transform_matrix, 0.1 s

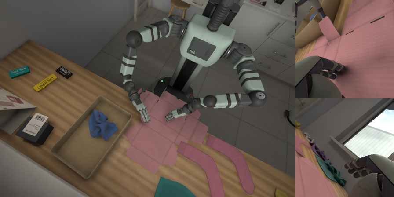R 609 -115 822, 39 57 -73, 42 59 69, 81, tips 13 -9 103, 18 89 104, 3 90 105, -11 90 102. L 489 43 754, 1 0 -100, -67 74 0, 81, tips 13 11 103, 18 -88 105, 3 -90 105, -11 -90 103. Base. Camera 915 -48 1664, -44 -11 -89, -45 88 11
right matrix: -0.821 0.421 0.385 0.609 0.570 0.593 0.568 -0.115 0.011 0.686 -0.727 0.822; gripper: 0.081; thumb: 0.013 -0.009 0.103; index: 0.018 0.089 0.104; middle: 0.003 0.090 0.105; ring: -0.011 0.090 0.102
left matrix: -0.739 -0.674 0.007 0.489 -0.674 0.739 0.001 0.043 -0.006 -0.004 -1.000 0.754; gripper: 0.081; thumb: 0.013 0.011 0.103; index: 0.018 -0.088 0.105; middle: 0.003 -0.090 0.105; ring: -0.011 -0.090 0.103
base: 0.000 0.000 0.000

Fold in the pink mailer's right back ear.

right matrix: -0.821 0.442 0.362 0.612 0.571 0.626 0.531 -0.087 0.008 0.642 -0.766 0.827; thumb: 0.014 -0.006 0.104; index: 0.018 0.090 0.104
left matrix: -0.742 -0.671 -0.010 0.487 -0.671 0.741 0.014 0.044 -0.002 0.017 -1.000 0.749; thumb: 0.013 0.010 0.104; index: 0.018 -0.089 0.105; middle: 0.004 -0.089 0.106
